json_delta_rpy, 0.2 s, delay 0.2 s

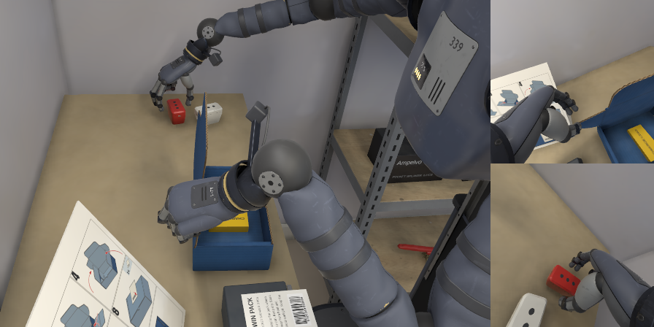R 553 -503 46, 0 -1 -100, 94 33 0, 64, tips 15 7 124, 24 86 125, 6 86 125, -10 40 66, -21 39 59. L 475 94 205, 2 -38 -92, -100 -6 0, 22, tips 15 -28 124, 24 -65 125, 6 -66 126, -10 -40 66, -21 -39 60. Base. Camera 457 594 723, -9 -78 -63, -100 4 8

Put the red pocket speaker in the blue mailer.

{"right": {"grip": 0.67}}
